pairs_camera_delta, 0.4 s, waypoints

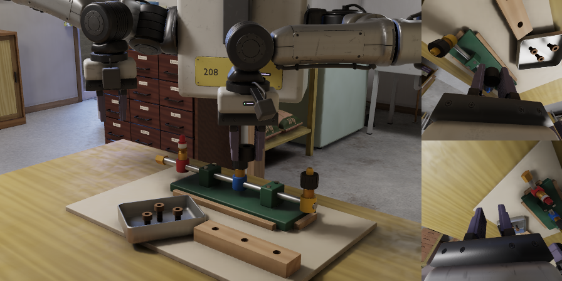R -190 -53 1056, 0 96 29, 97 -7 21, 26. L 59 17 902, 0 96 29, -100 0 0, 27. Base. Camera 417, 0 -96 -29

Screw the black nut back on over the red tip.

R: position x=-62 y=+2 z=-3 rotation rx=+0.0 ry=+0.0 rz=+0.2 | L: position x=-56 y=-41 z=+77 rotation rx=+0.2 ry=-14.2 rz=-4.4 grip=-27 | base forward=+0 left=+0 turn_left=+0.0
